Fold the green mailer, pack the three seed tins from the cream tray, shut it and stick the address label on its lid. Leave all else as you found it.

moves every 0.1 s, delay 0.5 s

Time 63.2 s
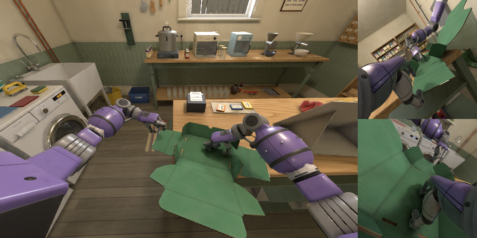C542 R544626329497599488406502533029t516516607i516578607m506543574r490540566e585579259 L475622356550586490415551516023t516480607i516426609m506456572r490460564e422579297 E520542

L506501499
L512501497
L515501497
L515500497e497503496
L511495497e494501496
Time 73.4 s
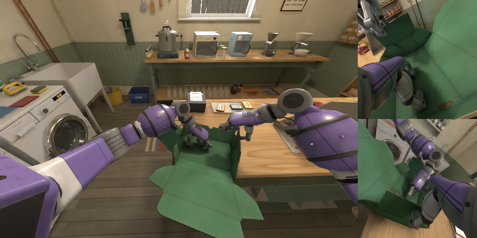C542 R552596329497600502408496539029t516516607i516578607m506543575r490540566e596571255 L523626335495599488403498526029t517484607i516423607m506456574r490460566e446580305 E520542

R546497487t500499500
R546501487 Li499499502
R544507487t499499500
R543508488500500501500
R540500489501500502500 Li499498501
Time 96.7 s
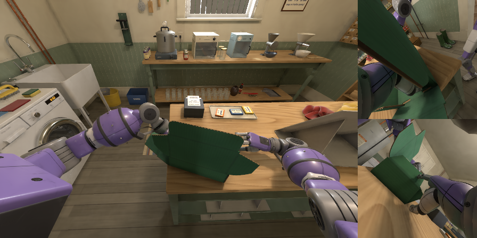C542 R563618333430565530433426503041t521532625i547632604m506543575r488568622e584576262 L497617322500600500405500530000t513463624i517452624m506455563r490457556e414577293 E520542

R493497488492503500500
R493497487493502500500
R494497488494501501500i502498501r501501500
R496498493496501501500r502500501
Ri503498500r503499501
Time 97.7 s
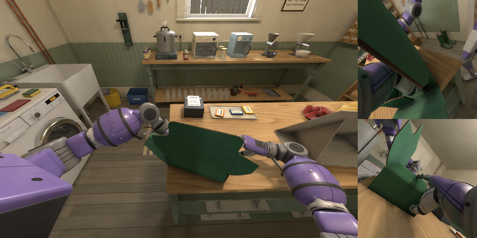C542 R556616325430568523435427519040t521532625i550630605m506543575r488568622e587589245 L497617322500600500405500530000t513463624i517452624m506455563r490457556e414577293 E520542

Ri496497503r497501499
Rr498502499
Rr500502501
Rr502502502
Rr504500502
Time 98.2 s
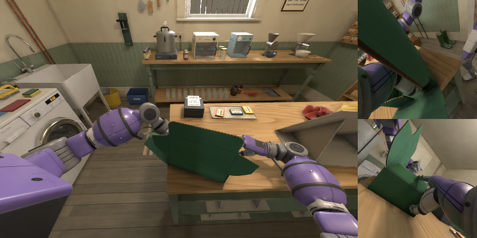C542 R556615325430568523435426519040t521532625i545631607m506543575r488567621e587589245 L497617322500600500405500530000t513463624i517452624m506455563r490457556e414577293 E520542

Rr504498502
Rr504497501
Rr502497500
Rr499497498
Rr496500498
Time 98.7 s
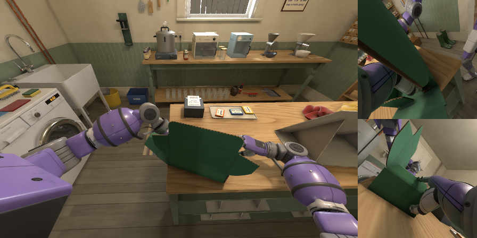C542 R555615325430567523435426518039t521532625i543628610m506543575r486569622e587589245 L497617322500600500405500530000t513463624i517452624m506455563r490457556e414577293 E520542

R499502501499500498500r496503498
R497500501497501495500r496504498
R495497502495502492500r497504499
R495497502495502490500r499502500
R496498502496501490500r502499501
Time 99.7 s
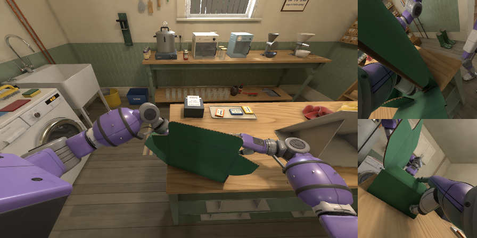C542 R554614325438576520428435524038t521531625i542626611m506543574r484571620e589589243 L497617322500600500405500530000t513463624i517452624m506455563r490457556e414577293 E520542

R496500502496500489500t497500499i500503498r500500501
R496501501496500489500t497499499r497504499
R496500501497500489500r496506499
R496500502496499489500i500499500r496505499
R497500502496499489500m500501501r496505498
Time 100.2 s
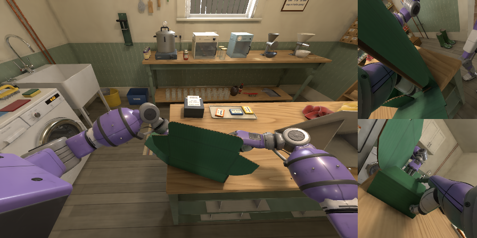C542 R554613326454588515417452527038t520532625i542626612m506543574r490565622e592586243 L497617322500600500405500530000t513463624i517452624m506455563r490457556e414577293 E520542

R498500502496500489500t499500500i500497502r498504499
R498500502497500489500r501503500
R498500502497500489500r504499501
R498501502496500489500t499500499i499498501r504495501
R498502501496500489500r504495501
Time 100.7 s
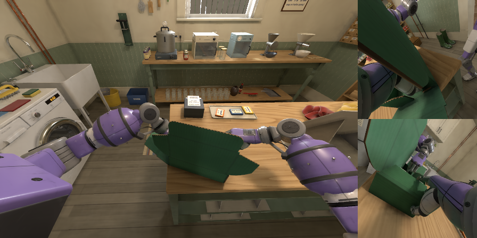C542 R553612326472596509409471530041t517530624i542630608m506543573r486569621e595582245 L497617322500600500405500530000t513463624i517452624m506455563r490457556e414577293 E520542

R498503501497500490500t499499499r504494501
R498503501496499489500i499500501r502494501
R498504501496499490500i497499502r500495500
R499503501498500494500i497499502r498497499
R500503500499500498500i497499502r496502499
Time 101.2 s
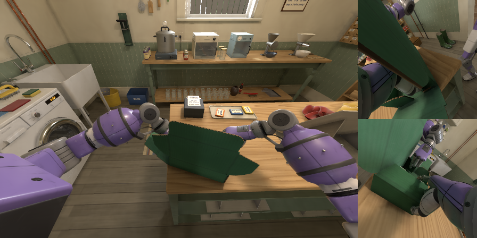C542 R552612326492600503405491531041t516530624i542629609m506544574r488569621e595578250 L497617322500600500405500530000t513463624i517452624m506455563r490457556e414577293 E520542

Ri498499501r496505499
Ri497498502r496505499
Ri497498502r498506499
Ri497499502r501506499
Rr503505500
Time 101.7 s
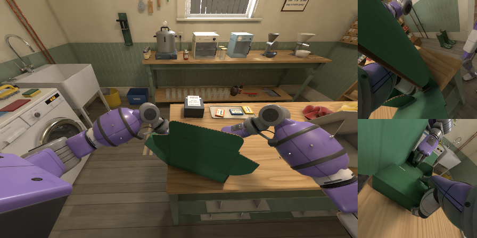C542 R552612326506600499405506531041t515529623i539628610m506543574r489563622e594575254 L497617322500600500405500530000t513463624i517452624m506455563r490457556e414577293 E520542

Rr504501502
Ri499497502r504495501
Ri500498501r504494501
Ri498498502r503494501
Rt500502499r500493501
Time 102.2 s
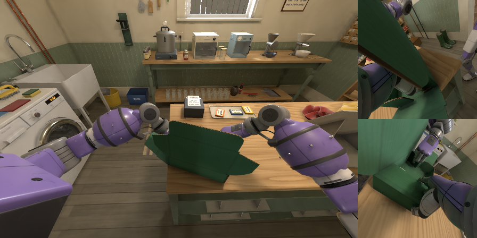C542 R552612326506600498405506531042t515529623i536629610m506544574r485571620e594575254 L497617322500600500405500530000t513463624i517452624m506455563r490457556e414577293 E520542

Ri497500500r498493500
Ri498500500r497494498
Rt499501500r496502499
Ri500499500r496505499
Rr498506499
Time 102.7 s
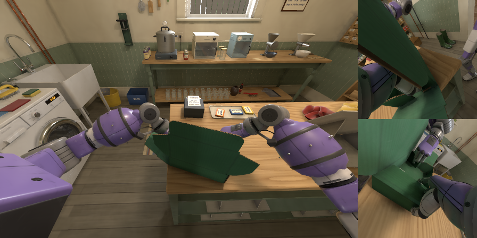C542 R552612326506600498405507531042t516528623i536627613m506544574r490568623e594575254 L497617322500600500405500530000t513463624i517452624m506455563r490457556e414577293 E520542

hold
Ri499496503r503501500
Rr504500501
Rr504500502
Rt500502500r504499502
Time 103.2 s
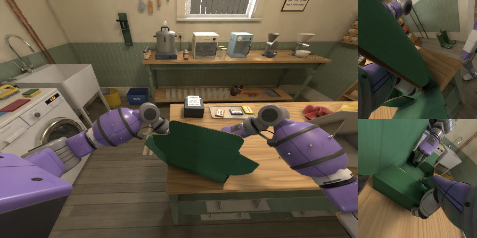C542 R552612326506600498405507531042t515528623i534627612m506544574r485566622e594575254 L497617322500600500405500530000t513463624i517452624m506455563r490457556e414577293 E520542

hold
Rr501498499
hold
hold
hold
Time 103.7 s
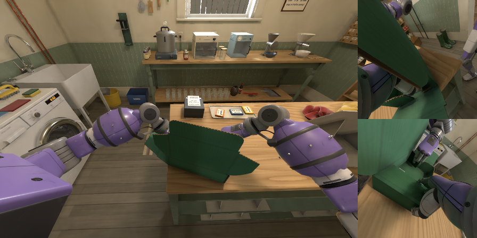C542 R552612326506600498405507531041t515528623i534626613m506544574r488569622e594575254 L497617322500600500405500530000t513463624i517452624m506455563r490457556e414577293 E520542

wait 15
R501502501499500498500r497500499
R501502501499500497500r496500498
R501502501499500498500
Rr498500499
Rr500500501
Rr502500502
Rt500505501i491494504r504500502
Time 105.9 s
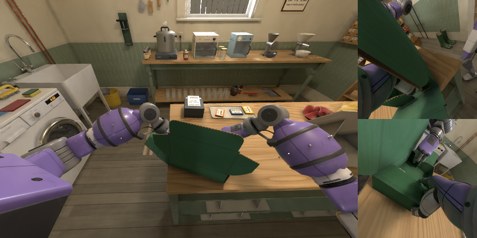C542 R552613326508600498405508531041t515529623i535626613m506544574r489568622e594575254 L497617322500600500405500530000t513463624i517452624m506455563r490457556e414577293 E520542

Rt501512500i491492505
Rr504499500
Rt500512498i498495503r503498499
Ri501496503r501497498
R500502501t499510498r499496498
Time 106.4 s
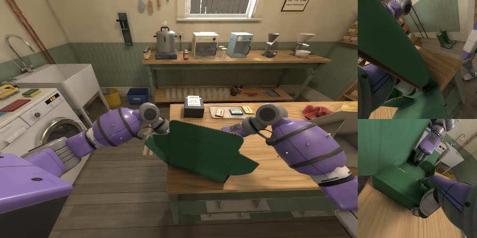C542 R552613326510599497405510531041t515529623i535626613m506544574r485568621e594575255 L497617322500600500405500530000t513463624i517452624m506455563r490457556e414577293 E520542

Rr497495498
hold
Rr498502501
Rr499505502
Rr501506502
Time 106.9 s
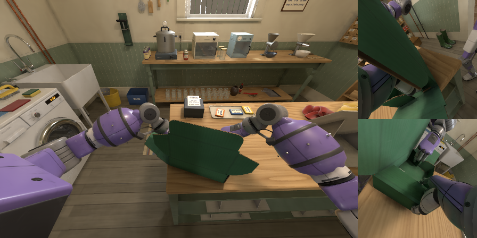C542 R552613326510599497405510531037t515532625i529624615m506544574r490569622e594575255 L497617322500600500405500530000t513463624i517452624m506455563r490457556e414577293 E520542

Rr502506502
Rr503504501
Rr503501500
hold
hold
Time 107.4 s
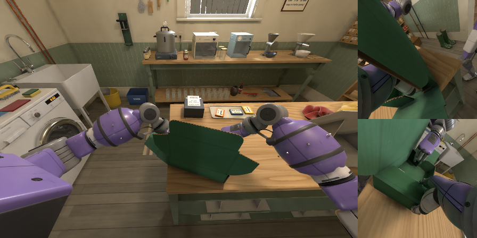C542 R552612326510599497405510531036t515532625i529624615m506544574r486567621e594575255 L497617322500600500405500530000t513463624i517452624m506455563r490457556e414577293 E520542

hold
R499502501498500495500
R498502501497500491500
R498502501496500490500r497495498e498491511
R499502500496500490500r497492497
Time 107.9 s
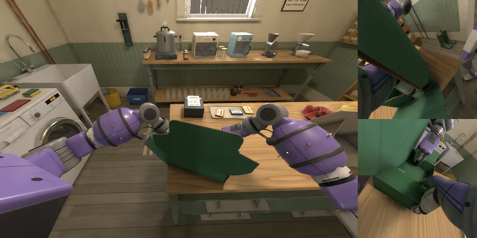C542 R553612326510599497406510531036t515532626i529624615m506544574r489571623e594575255 L497617322500600500405500530000t513463624i517452624m506455563r490457556e414577293 E520542

R500502500497499493500r498491497
Rt501508498r499492498
Rr500496500
Rr502502502
hold
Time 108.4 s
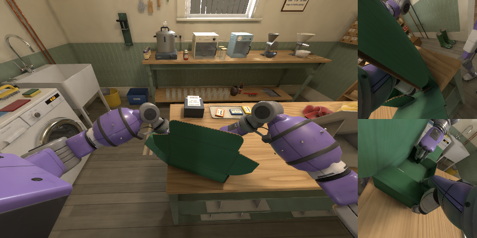C542 R553612326520598494407521531035t515533626i529623616m506543574r488571622e593572258 L497617322500600500405500530000t513463624i517452624m506455563r490457556e414577293 E520542

Ri494493504r502508502
Ri493492504r503510501
hold
Ri497493504r502509500
Ri499494503r501509500
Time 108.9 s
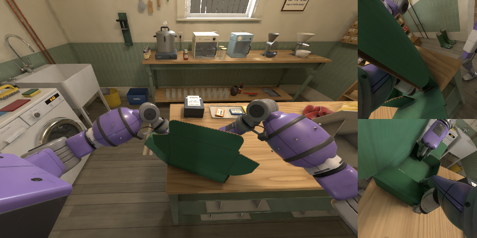C542 R553612325526596492409527530033t514535625i529622616m506544574r486562620e593571259 L497617322500600500405500530000t513463624i517452624m506455563r490457556e414577293 E520542

Rr499509501
Rt500507498i500494503r498506502
hold
Ri500494503r500492499
Rr501489498
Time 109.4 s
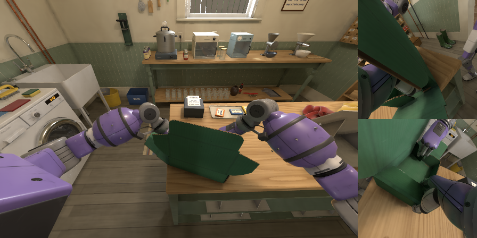C542 R553612325526596492409527530032t514535625i524621617m506544574r489568621e593571259 L497617322500600500405500530000t513463624i517452624m506455563r490457556e414577293 E520542

Rr501491498
R500500501t501509497i500496502r501498500
Rr500503501
Ri497494503r500504501
Rt500509498i497489505r500504501
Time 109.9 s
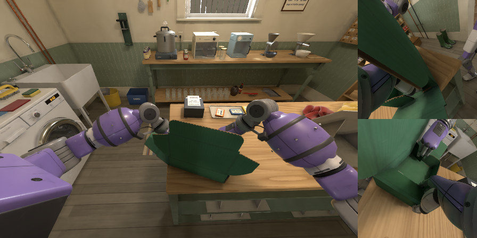C542 R553612325526596492409527530031t514534625i524617619m506544574r487571622e592571259 L497617322500600500405500530000t513463624i517452624m506455563r490457556e414577293 E520542

Rr500504501
hold
Ri500492503m500499500r500503501
Rr500503500
hold
hold
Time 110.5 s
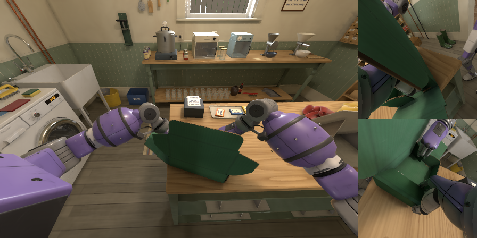C542 R553612325526596492409527530030t514534625i523615620m506544574r487569622e592571259 L497617322500600500405500530000t513463624i517452624m506455563r490457556e414577293 E520542

Ri499495502r500499500
Rr501496499
Rr501494499
Ri499496502r501494499
Ri499494502
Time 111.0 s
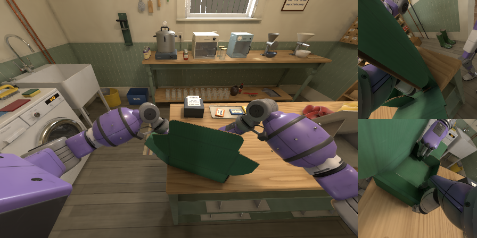C542 R553612325526596492409527530026t514534625i522607623m506543574r487572623e592571259 L497617322500600500405500530000t513463624i517452624m506455563r490457556e414577293 E520542

Ri500501500r500497500
Ri501495502r500499500
Ri501488503
Rt500508498
Ri500494502r500498500
Rt500509497i500503499r501497500
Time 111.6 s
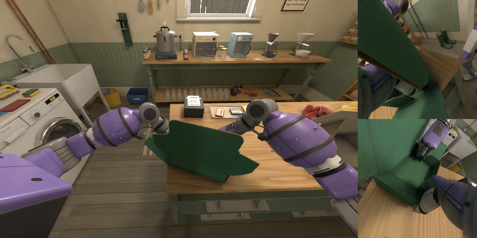C542 R553612325526596492409527530024t514534625i521605625m506543574r487568622e592571259 L497617322500600500405500530000t513463624i517452624m506455563r490457556e414577293 E520542

Ri500506498r501496499
Rr501496499
hold
hold
Ri500506498
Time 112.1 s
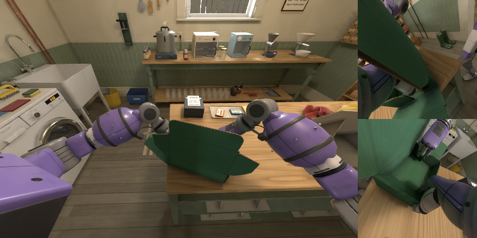C542 R553612325526596492409527530019t514534625i522594628m506543574r487568622e592571259 L497617322500600500405500530000t513463624i517452624m506455563r490457556e414577293 E520542

hold
hold
Ri500503499r501498500
hold
Rr500499500
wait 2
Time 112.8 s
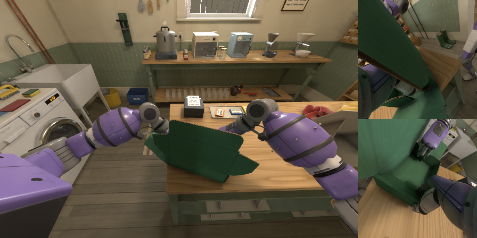C542 R553612325526596492409527530020t514535625i522598627m506543574r487565622e592571259 L497617322500600500405500530000t513463624i517452624m506455563r490457556e414577293 E520542

hold
Rt499504499i500506498
Rt499505498
Rt499507497
Rt499508497i500504499
Rt500511496
Rt500514495
Rt501516495i501500500r500501500
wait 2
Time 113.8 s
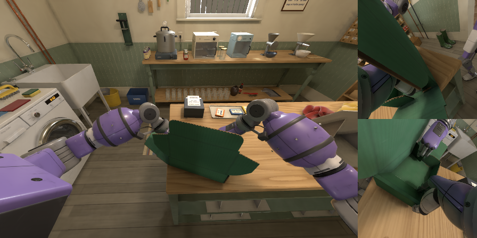C542 R553612325526596492409527530022t514534624i522600626m506543574r487565622e592571259 L497617322500600500405500530000t513463624i517452624m506455563r490457556e414577293 E520542

hold
R497501501500500500500
R498501501500500501500t499499501i501500500
R498500501500500502500i500502499
R498500501500500502500t499501500
R499501500501500502500t501505498i500503499
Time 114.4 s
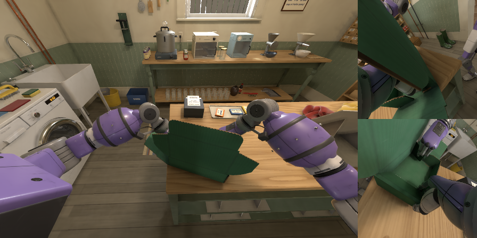C542 R553612325526596492409527530021t514537624i522604625m506543574r486567623e592571259 L497617322500600500405500530000t513463624i517452624m506455563r490457556e413577293 E520542

Rt500504498r500501500
R500501501500499502500t501504498
R499500501500499502500
R499500501501500502500
Rt501504500i500501500
R500501500t502508499i500502499
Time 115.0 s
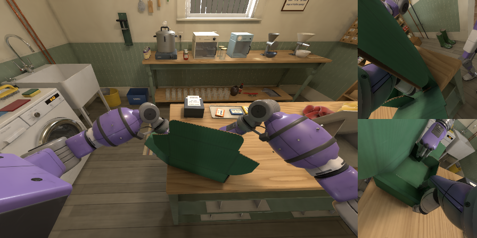C542 R553612325523597492408524531025t513534625i522607624m506543574r486566622e593571258 L497617322500600500405500530000t513463624i517452624m506455563r490457556e414577293 E520542

Rt502512498i500503499
Rt503514496i500504498
Rt503514496r501496499
Rt502510496r501494499
hold
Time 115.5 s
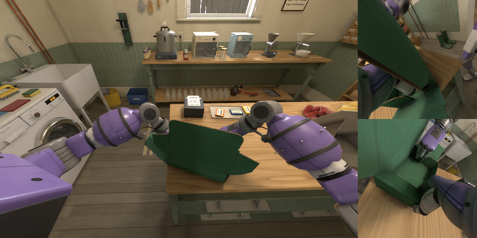C542 R553612325520598494407521531026t513534625i522608623m506543574r486567622e594572257 L497617322500600500405500530000t513463624i517452624m506455563r490457556e414577293 E520542

hold
Rt500498500i500502499r500498500
Rt500499500i501504498r500499500
Rt500501499r500498499
Rt500504498i501503499
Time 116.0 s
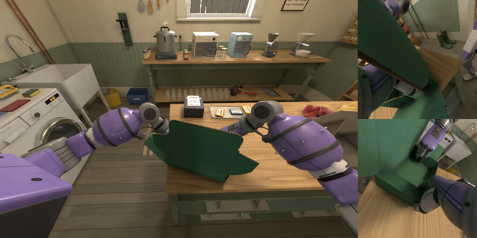C542 R553612325520598494407521531024t514538624i522612621m506543574r486566622e594572257 L497617322500600500405500530000t513463624i517452624m506455563r490457556e413577293 E520542

Rt499505498i500499500
Rt498506498i499495502
hold
hold
hold
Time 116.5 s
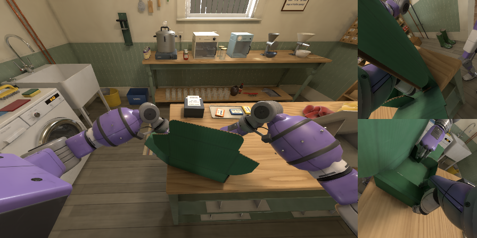C542 R553612325520598494407521531030t514535624i523616619m506543574r486563622e594572257 L497617322500600500405500530000t513463624i517452624m506455563r490457556e414577293 E520542

Ri500495503
Ri499490504
Ri499487504
Ri499489503
Rt500507498i499495502
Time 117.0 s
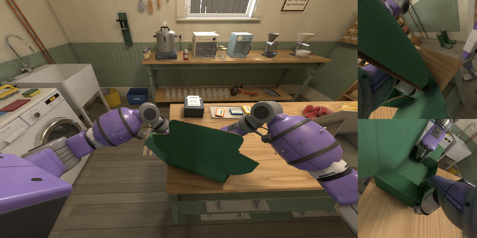C542 R553612325520598494407521531029t512535624i523616619m506543574r486562621e594572257 L497617322500600500405500530000t513463624i517452624m506455563r490457556e414577293 E520542

hold
Rr501498499
Ri499498500r501497499
hold
hold
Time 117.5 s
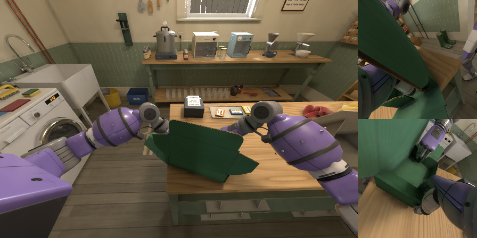C542 R553612325520598494407521531024t512535624i522606623m506543574r486562621e594572257 L497617322500600500405500530000t513463624i517452624m506455563r490457556e414577293 E520542

hold
R499500502499500499500
R499500502499500498500
R499500502499499497500
R499500502499499496500
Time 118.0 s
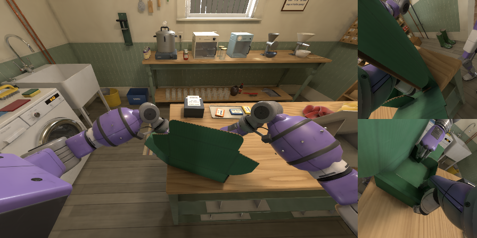C542 R553612325520598494407521531024t512536624i521607623m506543574r487562621e594572257 L497617322500600500405500530000t513463624i517452624m506455563r490457556e414577293 E520542

hold
hold
hold
hold
hold
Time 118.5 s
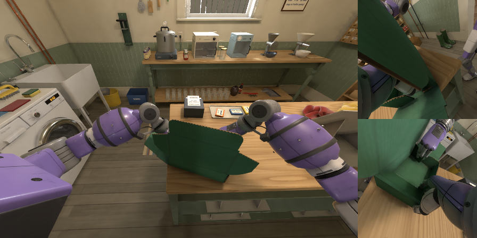C542 R553612325523597492408524530024t513535624i521607623m506543574r487561621e593571258 L497617322500600500405500530000t513463624i517452624m506455563r490457556e414577293 E520542

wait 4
Ri499496501r500507500
Ri499494502r501511502
Ri499493502r502513503
Ri499493502r503513502
Ri500493502r504513501
Rr504513501
Rr503513501
Rr501513501
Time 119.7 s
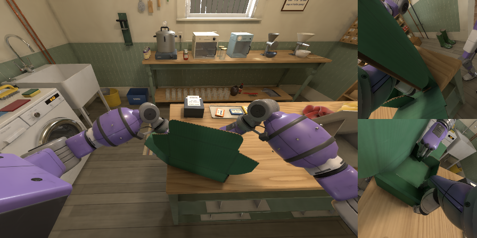C542 R553612325524597492408525530023t513536624i521605623m506543574r487567622e593571259 L497617322500600500405500530000t513463624i517452624m506455563r490457556e414577293 E520542

hold
hold
R499501501500500502500t503507498i495484502m500500499r500469480
R500501500501500503500t504518493i496471502m500500497r502457448
R500500500500499502500t506528487i498463500r502463444
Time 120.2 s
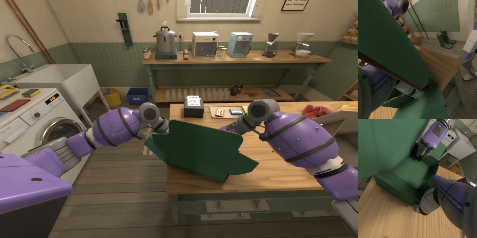C542 R553612326524597492408526530020t513537624i521602624m506543574r489577624e593571259 L497617322500600500405500530000t513463624i517452624m506455563r490457556e413577293 E520542

Rt505530485i501474499m501500497
R498501501500500501500t504531485i501482497m501500497r500500487
Rt504539485i501480493m500500497
Rt503534487m500500497r500500497
R498500501m500500497r500500497 Lt507479492
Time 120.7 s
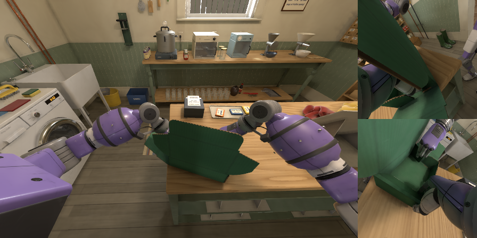C542 R553612325522597493408523530008t514539623i516580627m506543572r490540579e593572258 L497617322500600500405500530000t513463624i517452624m506455563r490457556e414577293 E520542

Rt504530484m500500497r500500497
Rt503527486i502485496m500500498r500500498
R496501502499500502500t502512495i501493499m500500499r500500499 L499508500
R495501503499501504500t500499500i500499500m500499501r500500501
R494500503499501506500t500499500i500501500m500499501r500500502
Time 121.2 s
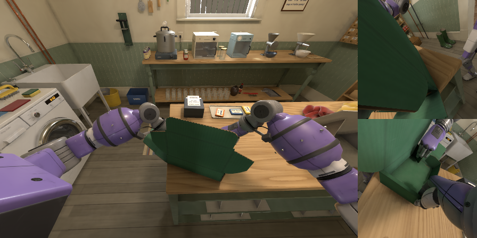C542 R554612325521597493407522531000t513550623i516570625m506544567r490540565e593572258 L497617322500600500405500530000t511462624i517453624m506455563r490457556e413577293 E520542

R494500503499501506500t500500499i500503500
R495500503499502506500t501503498i500502500
R496500503498502506500 Lt508478492i503516492
R498500505498502507500t501509497
R500500506497501508500t501512496
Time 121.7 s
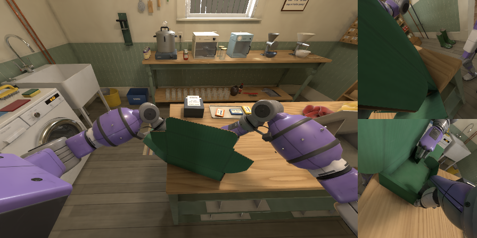C542 R553612326517598492407519532000t513546624i516570625m506544567r490540563e593572258 L497617322500600500405500530000t511463624i517453624m506455563r490457556e413577293 E520542

R501500506496500509500t502513496
R501499507496500509500t503510496i499501500m500500503r500500501
R501499505497500507500t505507498i500496500m500500506
Rt504508497i500490498m500500502r500501498
Rt504509497i501488498m500500497r500500497
